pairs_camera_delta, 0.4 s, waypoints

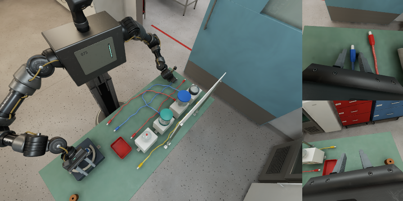R -326 363 739, 56 74 38, -60 68 -43, 40. L 231 -204 1356, 49 9 86, 55 74 -39, 36. Base. Camera 1077, 6 -50 -87

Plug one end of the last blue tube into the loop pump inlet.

R: position x=+0 y=+0 z=+0 | L: position x=+0 y=+0 z=+0 rotation rx=+0.0 ry=+0.0 rz=+0.0 grip=-36 | base forward=+0 left=+0 turn_left=+0.0
